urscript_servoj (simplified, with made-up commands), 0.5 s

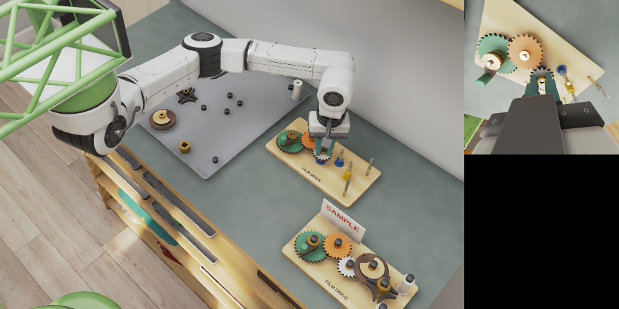R joints -17 73 84 82 -72 -94 -105, 805 -236 886, 0 0 -100, 67 -74 0, 17. Torso joints 406. Base. Camera 87 -632 1916, 42 43 -80, 70 -71 -2
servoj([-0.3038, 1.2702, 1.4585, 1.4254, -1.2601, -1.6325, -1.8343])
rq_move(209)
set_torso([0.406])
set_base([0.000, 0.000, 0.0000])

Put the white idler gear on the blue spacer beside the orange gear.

servoj([-0.3041, 1.2631, 1.4631, 1.4219, -1.2536, -1.6284, -1.8315])
rq_move(255)
set_base([0.000, 0.000, -0.0002])
